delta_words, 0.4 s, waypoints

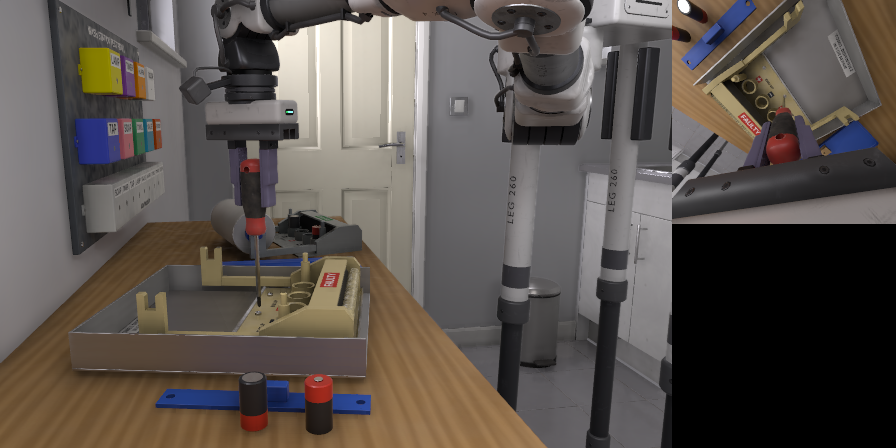R -106 98 711, 1 100 0, -90 1 44, 31. Base. Camera 278, 0 19 98, 100 1 0

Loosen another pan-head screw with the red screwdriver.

R right 1 down 1 near 2 cw 54 close 10 B500500500
